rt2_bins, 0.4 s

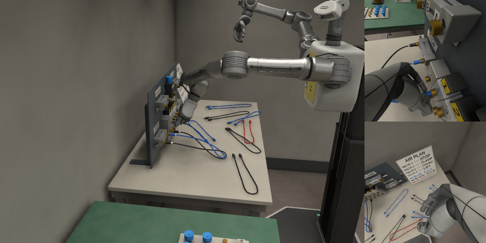R 464 -498 505, -13 74 -66, 60 -47 -64, 24, tips 15 30 134, 25 71 135, 6 70 135, -11 71 131. L 767 32 137, 51 -36 -79, 1 -91 42, 2, tips 18 -39 122, 19 -64 123, 7 -49 67, -11 -47 60. Base. Camera 471 1555 759, 16 -91 -37, -99 -17 0

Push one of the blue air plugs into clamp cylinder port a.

0 128 128 128 128 128 128 196 128 128 128 128 128 128 128 128 128 128 128 128 101 130 144 130 127 139 225 127 134 128 127 122 128 128 129 136 128 129 134 128 128 128
